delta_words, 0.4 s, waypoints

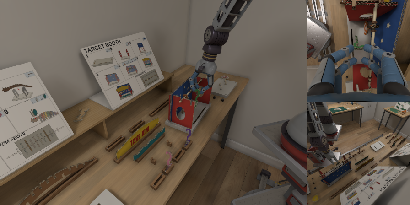R 216 413 751, -15 99 -1, -83 -12 55, 21, tips 18 -18 146, 18 19 146, -18 14 145, -18 -13 145. Base. Camera 1387, -1 55 84, 100 2 0

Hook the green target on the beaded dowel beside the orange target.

R left 5 down 4 away 21 tipaway 0 close 14t500504499i500495498m500500500r500500500
